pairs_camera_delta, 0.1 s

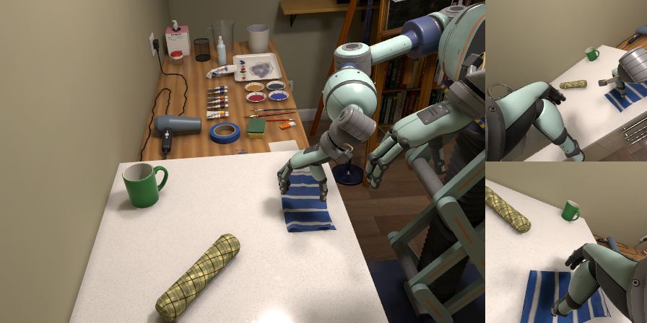R 147 76 979, 5 86 51, -91 -18 38, 80, tips 15 -1 124, 21 94 125, 4 95 125, -13 95 122. L 275 16 683, 5 80 59, 100 -7 1, 96, tips 15 12 123, 21 -106 124, 4 -106 125, -13 -107 122. Camera 717, -5 -80 -60

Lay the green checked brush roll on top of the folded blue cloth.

R: position x=+1 y=-16 z=+8 rotation rx=+0.7 ry=-0.8 rz=-0.6 grip=+1 thumb thumb_x=+0 thumb_y=+0 thumb_z=+0 index index_x=+0 index_y=+0 index_z=+0 middle middle_x=+0 middle_y=+0 middle_z=+0 ring ring_x=+0 ring_y=+0 ring_z=+0 | L: position x=-3 y=+18 z=+5 rotation rx=+0.8 ry=-1.2 rz=+1.5 thumb thumb_x=+0 thumb_y=-4 thumb_z=+1 index index_x=+0 index_y=+5 index_z=+1 middle middle_x=+0 middle_y=+5 middle_z=+0 ring ring_x=+0 ring_y=+6 ring_z=+0
